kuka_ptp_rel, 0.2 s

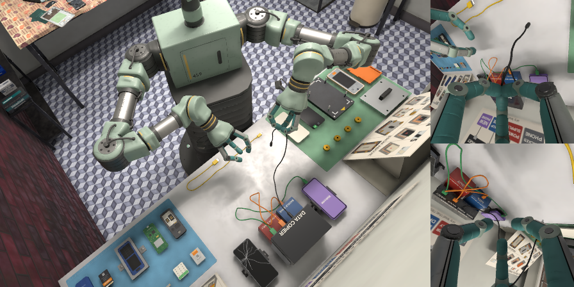R joints 91 29 -94 141 70 -88 7, 427 13 953, 52 47 -71, -72 69 -7, 32, tips 0 -24 147, 21 12 146, -21 12 146. L joints 83 51 -55 130 126 -106 55, 433 151 1038, 30 -40 -86, -47 73 -50, 0, tips 0 6 133, 7 -5 134, -7 -4 134. Torso joints 309. Base. Camera 871 -105 1873, -49 4 -87, 30 95 -12

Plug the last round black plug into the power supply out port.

R: PTP_REL {A1 -0.82, A2 -0.07, A3 1.14, A4 1.51, A5 0.99, A6 -0.81, A7 8.64}
R: GRIP(32.5)
L: GRIP(1.6)
